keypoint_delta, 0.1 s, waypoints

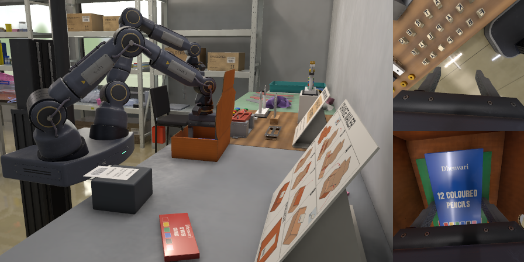R 30 351 1232, 0 100 0, -96 0 26, 89. L -18 223 1641, 0 100 0, -89 0 -45, 70. Base. Camera 1195, 0 24 97, 100 -1 0

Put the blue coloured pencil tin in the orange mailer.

R500499500512499497487499503 L499500500501500501502500499 B500500500
